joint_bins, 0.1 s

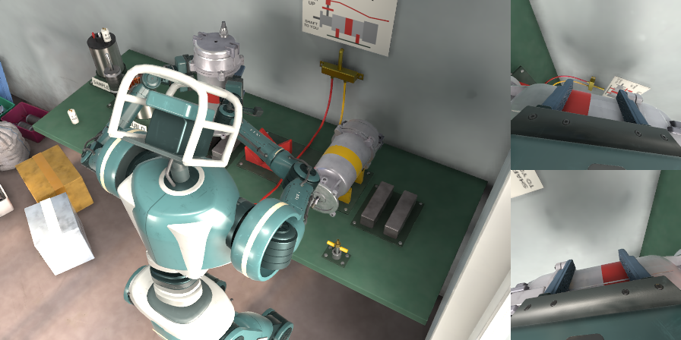R joints 65 -15 -75 75 -13 -62 -16, 561 248 285, 90 41 -14, -15 -1 -99, 80. L joints 12 51 9 100 97 -44 -125, 564 371 284, 84 -52 -14, 16 -1 99, 80. Torso joints 384. Base. Camera -449 -602 1328, 52 42 -75, 58 -81 -6

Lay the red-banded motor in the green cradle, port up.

129 131 133 132 141 124 121 190 135 132 118 130 119 128 147 190 128 128 128 128
